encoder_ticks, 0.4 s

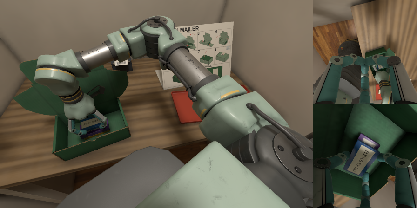R joints 99 15 -100 101 -113 98 68, 458 -8 867, 0 0 -100, -97 23 0, 64, tips 0 -46 147, 32 20 146, -30 20 146. L joints 124 40 -96 85 -117 137 -7, 492 256 1116, 0 0 -100, 100 -5 0, 0, tips 0 8 133, 7 -4 133, -6 -4 133. Torso joints 270. Base. Head -36 49. Camera 90 -44 1303, 53 -39 -75, -59 -81 0
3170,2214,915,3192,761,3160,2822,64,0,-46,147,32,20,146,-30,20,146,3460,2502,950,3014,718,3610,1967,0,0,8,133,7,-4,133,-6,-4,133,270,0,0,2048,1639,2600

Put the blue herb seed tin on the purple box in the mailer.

3151,2210,908,3191,744,3144,2835,50,0,-45,147,32,19,146,-31,19,146,3460,2503,950,3014,718,3610,1967,0,0,5,131,3,-1,131,-2,-1,130,270,0,0,2048,1640,2601
